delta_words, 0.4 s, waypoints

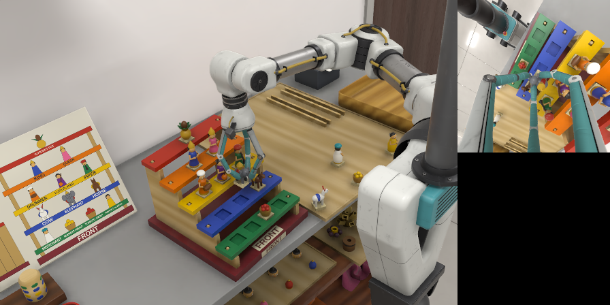R -32 826 1077, 4 100 -4, -74 6 68, 24, tips 0 -18 198, 17 9 199, -15 9 199. Base. Camera 1028, -5 57 82, 100 9 0

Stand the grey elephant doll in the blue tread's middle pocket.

R left 9 down 41 near 7 tipaway 0 close 14t500504499i491497498m508497498 B500500500
